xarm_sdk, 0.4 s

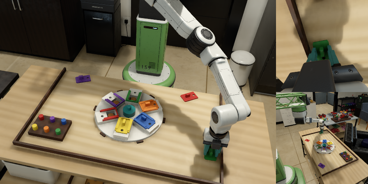R 788 406 32, 0 0 -100, 4 -100 0, 36. Base. Camera 1524 223 986, -73 -14 -67, -21 98 3
arm.set_servo_cartesian([787.5, 405.8, 32.2, -179.9, -0.1, 2.1])
arm.set_gripper_position(324)
base.move(0.0, 0.0, 0.0)

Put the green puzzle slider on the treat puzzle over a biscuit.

arm.set_servo_cartesian([787.6, 406.0, 32.8, -179.8, -0.1, 2.1])
arm.set_gripper_position(0)
base.move(0.1, -0.1, 0.0)
